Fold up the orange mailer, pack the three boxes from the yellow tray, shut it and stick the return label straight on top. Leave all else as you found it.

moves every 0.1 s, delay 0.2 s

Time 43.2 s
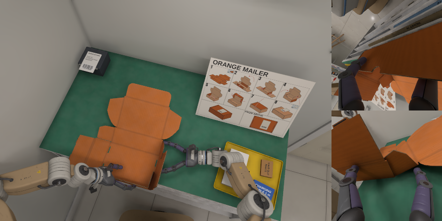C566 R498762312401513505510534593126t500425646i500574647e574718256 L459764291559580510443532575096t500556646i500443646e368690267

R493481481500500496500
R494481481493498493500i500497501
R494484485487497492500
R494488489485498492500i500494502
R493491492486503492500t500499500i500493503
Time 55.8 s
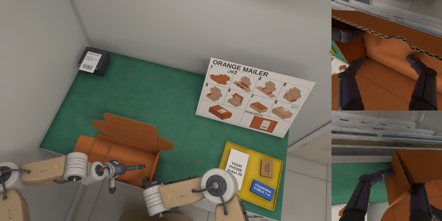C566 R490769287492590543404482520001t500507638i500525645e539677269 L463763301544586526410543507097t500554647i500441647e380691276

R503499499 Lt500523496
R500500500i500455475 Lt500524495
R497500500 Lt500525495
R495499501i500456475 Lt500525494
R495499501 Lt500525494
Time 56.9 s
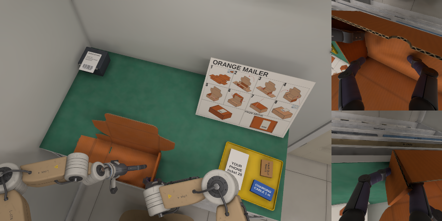C566 R490768287493590542404483520001t500504640i500522646e538677269 L465762300545586526411544507100t500557646i500441647e380691276

R500502500t500502500i500481493 L500492500497502502500
Rt500499501i500485494 L505483504496504508500t500518494
R501502499t500498503i500489496 L513475508495505512500t500496501
Rt500498502i500492497 L516473509494506514500t500482506
Rt500500501i500494498 L520479508495504512500t500480506
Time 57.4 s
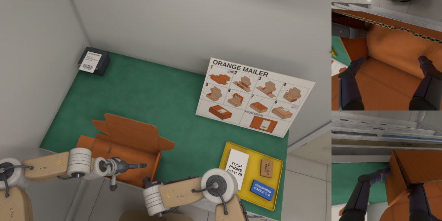C566 R490769287492590543404482520004t500501642i500522645e538677269 L465758302539590521408538509124t500582640i500441647e384687278

Rt500502499 L523487507497503508500e543480510
Rt500503499 L520498504499501504500t500494501e531488506
L512506502e517496503
Ri500494499 L504510500t500499500e506502501
L500510500
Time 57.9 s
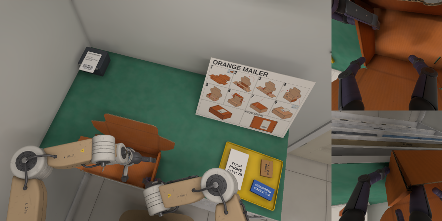C566 R490769287492590543404482520005t500500643i500522645e538677269 L474753305526596513404524512103t500560646i500441647e405675285

L497510500i500501500
L496512500500500501500
L496513500i500507502
L497513500i500511503
L497511500i500517505
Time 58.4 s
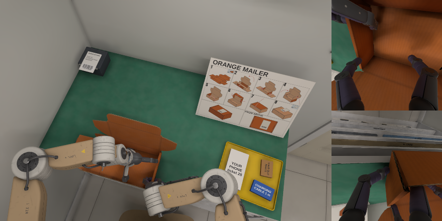C566 R490769287493590543404483520005t500500644i500522645e538677269 L474757306528595513405527513114t500560646i500429643e404678284

Li500522506
Li500527507
Li500531507
Li500534507
Li500536507
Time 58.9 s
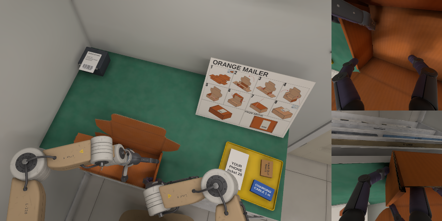C566 R490769287493590543404483520005t500500644i500522645e538677269 L474758306530594513405529513118t500560646i500425642e403679284

Li500538506
Li500540505
Li500541504
Li500542504
Rt500504498i500495499 Li500541503
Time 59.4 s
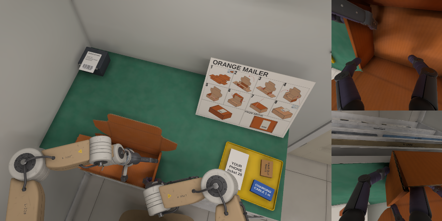C566 R490769287493590543404483520005t500500644i500522645e538677269 L474757306532594513406530513111t500560646i500432644e402679284

Li500541503
Li500541502
Li500542502
Li500542502
Li500543501
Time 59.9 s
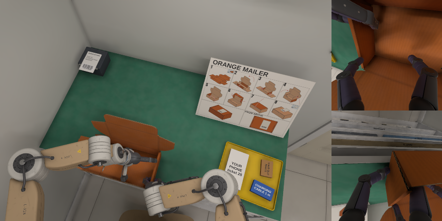C566 R490769287493590543404483520005t500501643i500523646e538677269 L474756306533594513406531513106t500560646i500437645e401679284

L497509498i500543501
L498504498i500543501
L497497500
L494492502
L493496504501498506500i500522500
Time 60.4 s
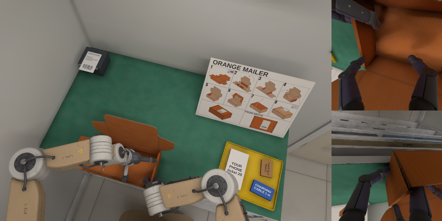C566 R490769287492590542404482520005t500501643i500523646e538677269 L475755306530594513405529513093t500559646i500450648e403677284

R500498499 L496503506i500478500
R501498499 L500513505i500467500
R503498498t500503499i500495499 L505518503i500472498
R511498496t500501500i500498500 L513514499i500485498
R519498494t500500501 L522508495500500500500
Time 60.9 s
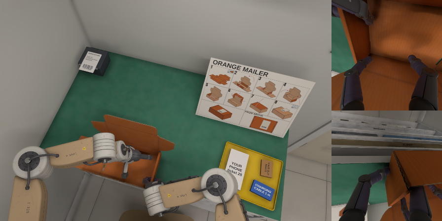C566 R490769287493590542404483520005t500501643i500523646e538677269 L473758309526596514404524511092t500560646i500451649e405677285

R526498492i500498500e520494504 L528502492
R528498491500501500500t500501500 L530499491
R528499491i500497499 L530499491501501500500
R529499492t500502499 L530499490i500499500
R529499491i500497499 L530499490
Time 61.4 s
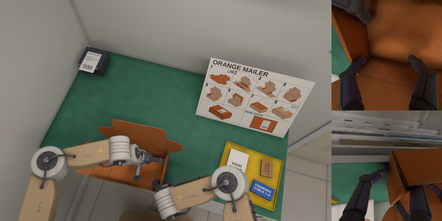C566 R501768284493590543404482521007t500500645i500524647e545675270 L485761307525596514404524511101t500559646i500442647e416680285

R529499491 L530499490
R524499492 L526499492i500499499
R519499493500501500500 L520499493500501500500
R510499496 L511499496
R504499497 Li500498500
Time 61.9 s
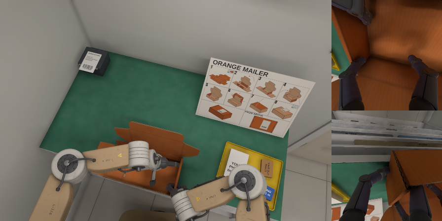C566 R515769280493590543404482521006t500500644i500523646e557675270 L499761303525596514404524512101t500559646i500442647e430681283

hold
Li500499500
Li500501500
hold
hold
R499498499 L499498498
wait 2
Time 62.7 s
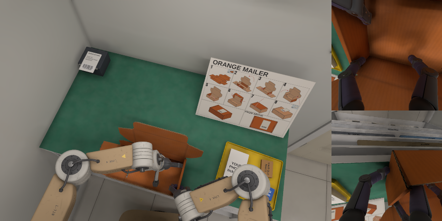C566 R517769280493590543404482522006t500500644i500523646e559675270 L501762302525596514404524513102t500560646i500441646e433681283

R499499499 L499499499
hold
B500498500
B498489500
B495476500
B494468500
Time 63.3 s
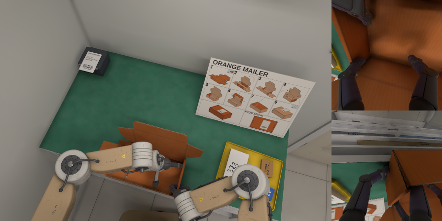C566 R517769280493590543404483522006t500500644i500523646e561675270 L502761302526596514404524513102t500560646i500441646e434681282

B495470500
B497481500
hold
hold
hold
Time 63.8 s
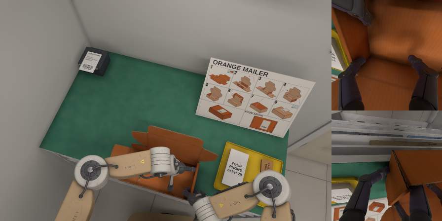C566 R530769276493590543404482522006t500500644i500523646e572675267 L515761298525596514404523513102t500560646i500441646e445681279

hold
hold
hold
hold
L497493499t500497500i500504500
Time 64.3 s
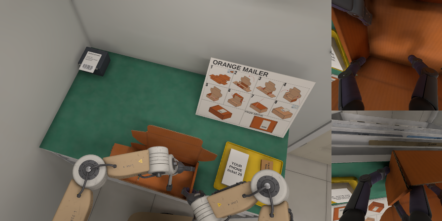C566 R529769276493590543404482522007t500500644i500523646e572675267 L514761298525596514404524513102t500560646i500441646e445681279

Rt500501500i500499500 L495486498t500488500i500512500
Rt500499500i500501500 L493475497i500512500
R499498499t500497500i500503500 L492469496500500499500i500512500
R499496499t500495500i500505500 L489467496499498497500t500496500i500512500e482481503
R499493499499501499500t500475501i500514500e502499500 L484469497497496495500t500496500i500512500e474479503
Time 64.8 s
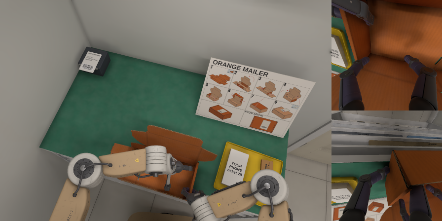C566 R529769276493590543404482522009t500499645i500525647e572675267 L511753298526596514404524513078t500548646i500453646e442676280

R499486499498501497500t500475501i500510500e494482499 L477474499494493492500t500495500i500512500e462485502
R500480499496502496500i500504500e488468497 L470478501492490490500t500493500i500512500e451497502
R499475499495502495500t500492500i500496500e490465495 L466480502491488488500t500491500i500512500
R498472500495502496500i500493500 L465482504491489488500t500489500i500512500
R500471502496501499500 L465487505493491489500t500488500i500511500
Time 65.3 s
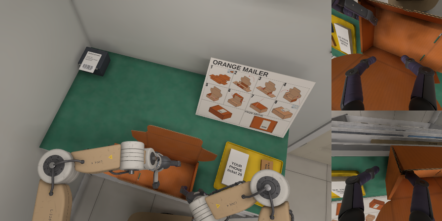C566 R529763276497592539404487524045t500473646i500535647e569668266 L501741298536593510407537499056t500541646i500469647e427671281

R500473503497499502500 L467492507495494491500t500488500i500505500
R497476505498498505500 L465498509497497492500t500487500i500505500
R491479508500498508500 L464502511498500493500t500497499i500504499
R483486511501498508500 L463504512499501493500t500496498i500511497
R476492512501498507500 L464504512500500494500t500498499i500501499
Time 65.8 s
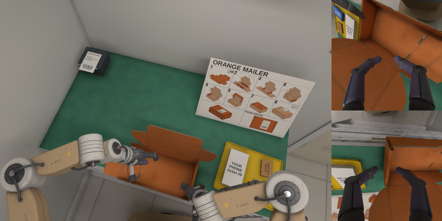C566 R527749279493594535404484524040t500472646i500529647e576655263 L481737302552585506416552484024t500522646i500481646e396677275

R472495512502497507500 L464505512500500494500t500493499i500504499
R470496512503497507500 L465506513500500493500t500493499i500504499
R471497512503498507500 L468510515500501493500t500502501i500498501
R474500511502498507500 L472514517500501494500t500501501i500495502
R480509511503498506500 L474518520500502494500
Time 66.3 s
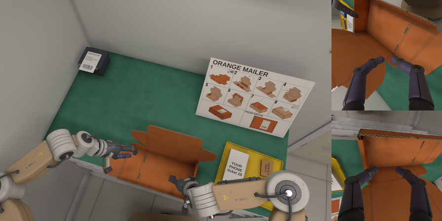C566 R512746286481591537406472519040t500472646i500528647e573658264 L463741310562578505423562485012t500517645i500488645e382682266

R486518509504498506500 L477520521501502494500
R492525506504498505500 L480521521501501494500
R496529503504498504500 L483521522501501495500
R500531501503499503500 L492522523501500496500
R501528500 L500522524501500498500
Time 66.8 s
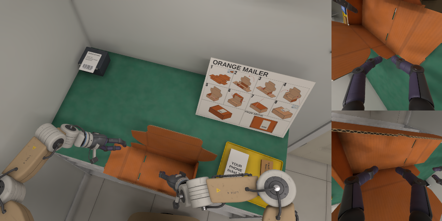C566 R505754290472587540408464515040t500472646i500528647e572667266 L453750320570571503430570487019t500518646i500482647e382686266

R501523499 L505520521
R501517498 L507514517
R501511498 L505507509
R500508497 L503502503
R499507498t500496502
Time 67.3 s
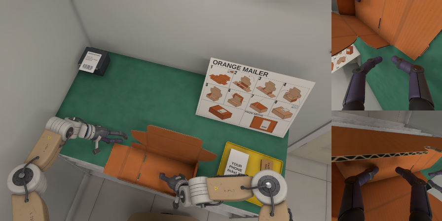C566 R505767291471586542408462513037t500475644i500528647e573679267 L453760331572569503432572488019t500518646i500482647e398691275

Rt500494503
Rt500493503
Rt500491504
Rt500490504
Rt500489504
Rt500488504
Rt500487504 L501498498
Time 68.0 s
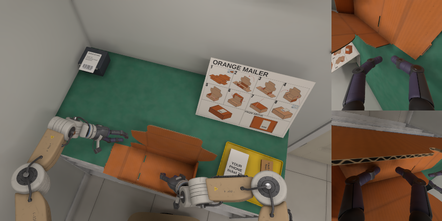C566 R506767291472586542408463513036t500476644i500528647e573679267 L453761332572569504431572488019t500518646i500482647e399691275

Rt500487504
Rt500486504
Rt500486504
Rt500485504
Rt500484504 L505499499
L511501499
Rt500484504 L520503497
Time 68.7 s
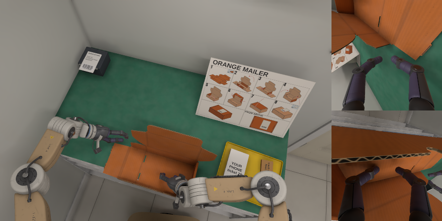C566 R505767291472586542408463513037t500474645i500528647e573679267 L454761332572569504431572488019t500518646i500482647e399691275

Rt500483504 L527503494
Rt500483503 L527501487
Rt500482503 L520499477
L512496468
L507495463
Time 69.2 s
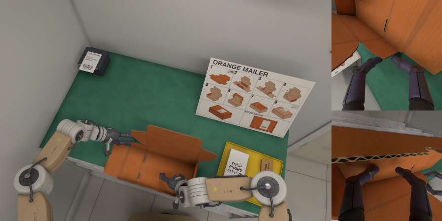C566 R505766291472586542408463513038t500474646i500528647e573679267 L464762328572570504431572488019t500518646i500482647e399694275

L511495463t500501501e476504484
L520496467
L529498474
L536499485
L537499498t500499499
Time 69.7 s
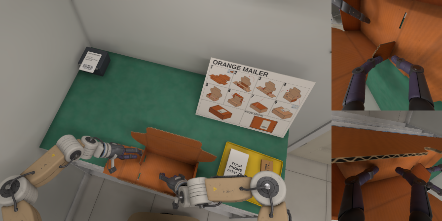C566 R505766291472586542408463513039t500473646i500528647e573679267 L471761311572570504431571488019t500519647i500483646e387697267

Rt500484502 L535500508i500498500
L522500509
L506499502i500497501
L487497494
L470497490
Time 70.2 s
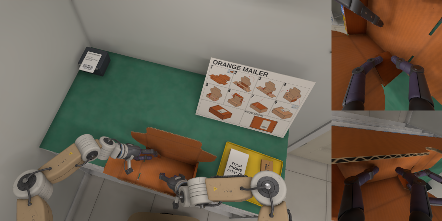C566 R505767291472586542408463513038t500473645i500528647e573679267 L486762311572569503431572488019t500518646i500483646e397700272

L459498492500501499500
L456500498500504498500
Rt500484504 L455501498501508497500i500501500
L454502491502514495500
L454501484502518493500
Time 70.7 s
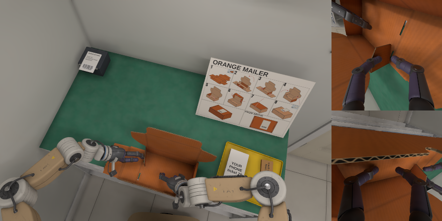C566 R505767291472586542408463513039t500473645i500528647e573679267 L466761309574568500433573492021t500518646i500481647e384698265

L456500480501519493500
L461499475500517494500e496486501
L466499467499514496500
L477499461500509498500
L489500455500505499500
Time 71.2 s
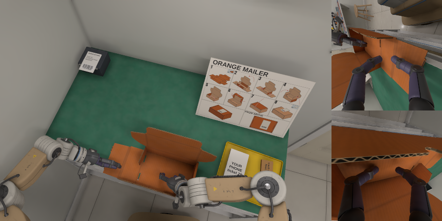C566 R505766291472586542408463513039t500473645i500528647e573679267 L446762299578560481441580511020t500518646i500482647e380693262

L505501459
L521501469
L529500484
L528499497
L522498511
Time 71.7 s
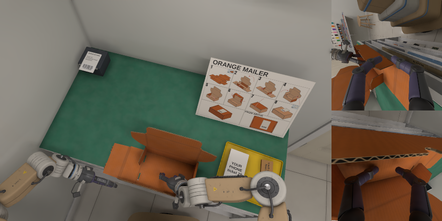C566 R505766291472586542408463513039t500473645i500528647e573679267 L446763281577559477443581514020t500518646i500482647e370693252

L517497525
L518496532
L523496530
L530496521
L536496511i500499500
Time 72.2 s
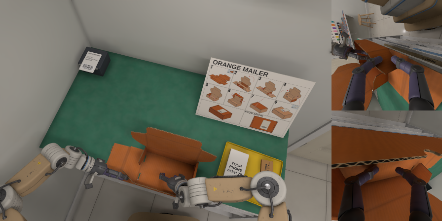C566 R505766291472586542408463513038t500473645i500528647e573679267 L457762290577558476443581514019t500518646i500483647e378696260

L537498498
L534499485i500498500
L529500476i500497500
L520500472e495506494
L511500480
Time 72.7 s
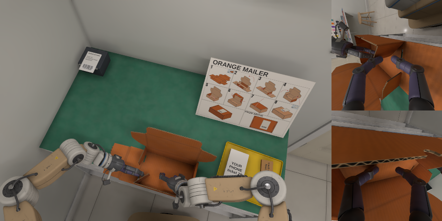C566 R505766291472586542408463513038t500473645i500528647e573679267 L474761291577559476443581514018t500518646i500483646e387699266

Rt500484504 L501499498i500498501
L490498515
L479497525
R500508498t500484503 L470498525500498499500
L466499517499496498500i500501500
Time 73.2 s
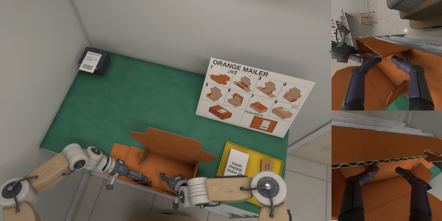C566 R505766291472586542408463513038t500474646i500528647e573679267 L474761291577559476443581514021t500518646i500480647e386699266

L466500508499492495500
L469501502499487493500
L472501497499484491500i500501500
L472501494499482490500
L470500490499482490500
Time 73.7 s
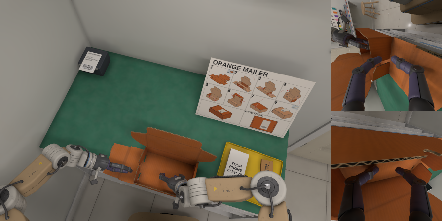C566 R505766291472586542408463513038t500473645i500528647e573679267 L458762296585552487448585505020t500518646i500481647e379699259

L467500485499482490500
L470499483500484490500
L477499486500488492500
L485499491500492495500
hold
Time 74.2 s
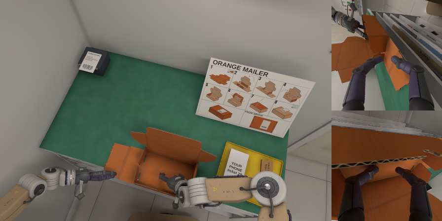C566 R505766291472586542408463513039t500473645i500528647e573679267 L443762291592537513464593490020t500518646i500482647e363700238

hold
L501499499
hold
L499500498502499500500t500509501i500491500
L496503497506498500500
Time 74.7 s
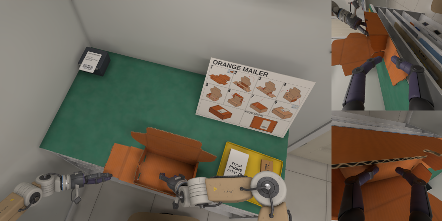C566 R505766291472586542408463513038t500473645i500528647e573679267 L440762290592534517467594488020t500518646i500482647e361699233

L491506496510496500500t500508500
L486509494515495500500
L483515494516494500500
L483523495513493499500
L486531498509492498500
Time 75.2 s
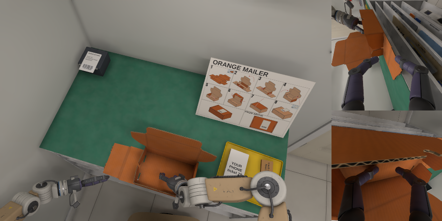C566 R505766291472586542408463513039t500473645i500528647e573679267 L434766288591530530468595504038t500528646i500473647e360700228

L490538501505492498500
L497536508502493498500
L506526517501495498500
Rt500485502 L512510522500498498500
L512491519499500498500e505502514
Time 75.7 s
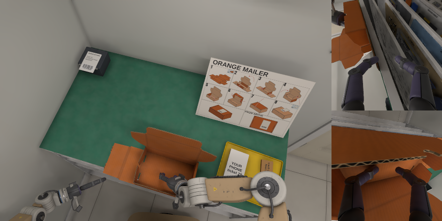C566 R505766291472586542408463513039t500473645i500528647e573679267 L430782290588523542470595509038t500528646i500473647e365712227

L510478511498501498500
Rt500485503 L510470504498502497500
L514468499498503497500
L518468496498504497500
Rt500486504 L522469495498505497500
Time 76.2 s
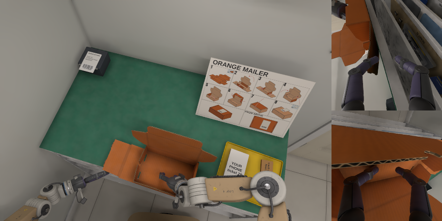C566 R505767291472586543408463513039t500473644i500528647e573679267 L435775297589520540475597508038t500528646i500474647e367714231

L524472494498505497500i500499500
L526476496498505497500
L529482498498505498500
L532486501498506498500
L533488504498506498500
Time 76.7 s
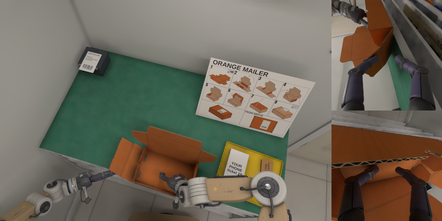C566 R505767291472586543408463513038t500473645i500528647e573679267 L446761295593516532481598506038t500528646i500474647e364708232

L532486507498505499500i500498500
L529483509499504501500
L528482510501503504500
L528485508502501508500i500497501
L523491505503500511500
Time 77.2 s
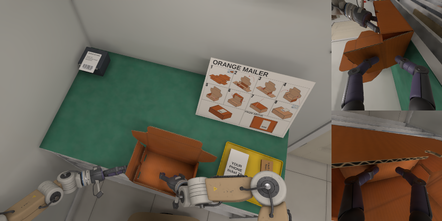C566 R505766291472586543408463513038t500473645i500528647e573679267 L462755298596516524483598505037t500528646i500474646e368710239

L517494503504499515500e502488513
Rt500485504 L511497501506499518500
L508498500507498519500i500498501
L507500499506498519500
L507500499506498520500
